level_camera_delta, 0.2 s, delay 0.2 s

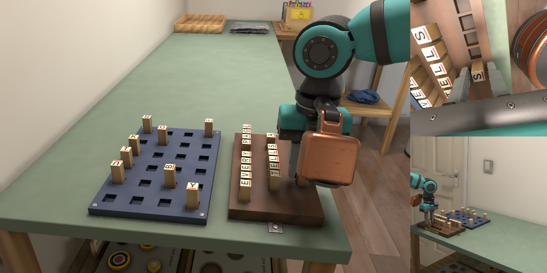R 182 336 477, 0 100 0, 99 0 -12, 30. Camera 371, 0 49 87, 100 -1 0

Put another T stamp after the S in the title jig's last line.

R496475500500502500500
